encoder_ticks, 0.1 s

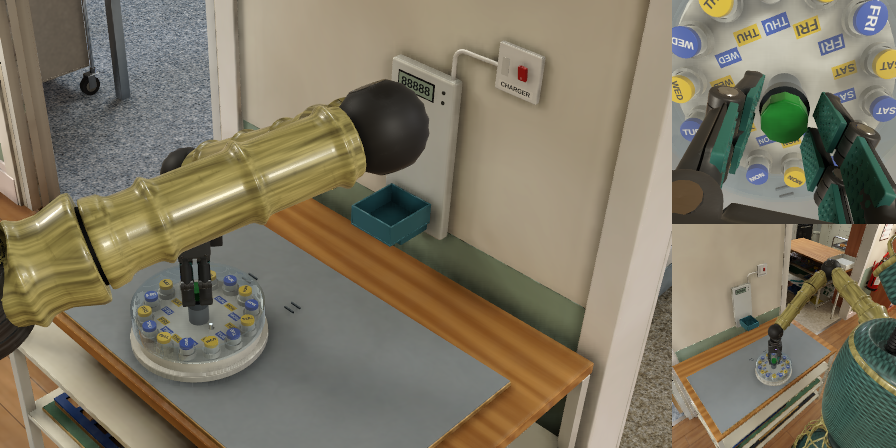R joints 105 31 52 122 -94 -58 132, 576 -63 123, 0 0 -100, 70 71 0, 41. Torso joints 704. Base. Camera -396 -1066 1243, 66 48 -58, 60 -80 2
3248,2402,2640,3432,977,1390,3548,41,704,0,0,2048

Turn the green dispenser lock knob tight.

3252,2398,2633,3431,979,1397,3412,41,705,0,0,2048
